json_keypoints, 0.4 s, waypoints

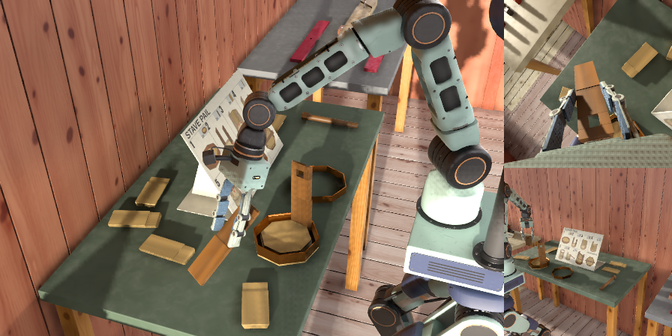R 470 301 1001, 18 29 -94, 82 -58 -2, 57. Base. Camera 25 1205 1856, 32 -76 -57, -93 -37 -3
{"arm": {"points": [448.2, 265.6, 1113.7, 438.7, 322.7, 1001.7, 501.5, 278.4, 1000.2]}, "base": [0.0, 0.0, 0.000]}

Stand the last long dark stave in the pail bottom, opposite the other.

{"arm": {"points": [443.1, 263.8, 1132.1, 410.2, 276.4, 1012.5, 472.2, 250.6, 1011.6]}}
